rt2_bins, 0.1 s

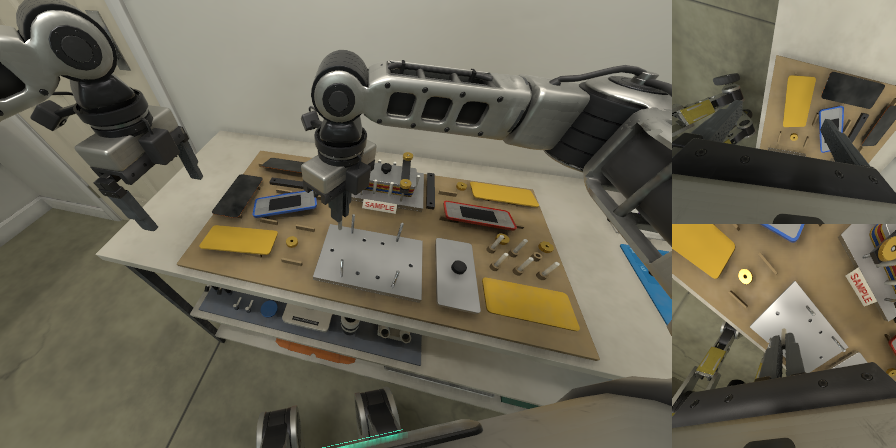R 416 -71 146, 0 -1 -100, 60 -80 1, 7. L 454 197 192, 0 0 -100, 92 -39 0, 110. Base. Head -10 50. Camera 116 -12 474, 63 -11 -77, -17 -99 0

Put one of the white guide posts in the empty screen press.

0 128 130 118 128 128 128 255 128 128 128 128 128 128 0 128 128 128 128 128
